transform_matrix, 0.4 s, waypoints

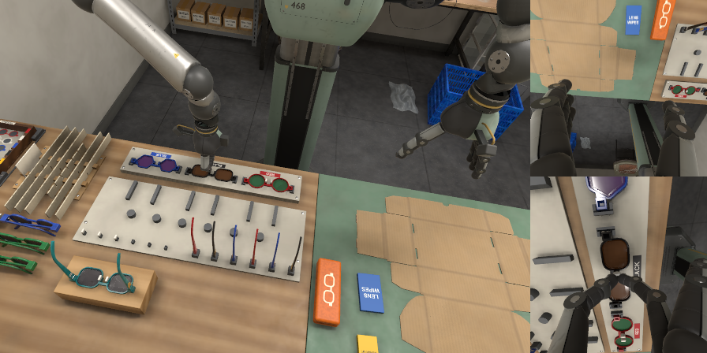R 385 -240 48, 0 0 -100, -100 1 0, 0, tips 0 -10 145, 23 100 132, 0 7 147, -23 103 129. L 486 290 327, 0 0 -100, 0 -100 0, 126, tips 0 76 145, 23 -74 147, 0 -74 147, -23 -74 147. Base. Camera 991 -34 815, -61 -4 -79, -16 98 8
right matrix: -0.008 -1.000 -0.004 0.385 -1.000 0.008 -0.005 -0.240 0.005 0.004 -1.000 0.048; gripper: 0.000; thumb: 0.000 -0.010 0.145; index: 0.023 0.100 0.132; middle: 0.000 0.007 0.147; ring: -0.023 0.103 0.129
left matrix: 1.000 0.000 -0.002 0.486 0.000 -1.000 0.001 0.290 -0.002 -0.001 -1.000 0.327; gripper: 0.126; thumb: 0.000 0.076 0.145; index: 0.023 -0.074 0.147; middle: 0.000 -0.074 0.147; ring: -0.023 -0.074 0.147
base: 0.000 0.000 0.000

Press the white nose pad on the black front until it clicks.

right matrix: -0.008 -1.000 -0.004 0.384 -1.000 0.008 -0.005 -0.240 0.005 0.004 -1.000 0.040; thumb: 0.000 -0.006 0.144; index: 0.023 0.099 0.132; middle: 0.000 -0.001 0.144; ring: -0.023 0.099 0.132
left matrix: 1.000 0.000 -0.002 0.486 0.000 -1.000 0.000 0.290 -0.002 0.000 -1.000 0.327
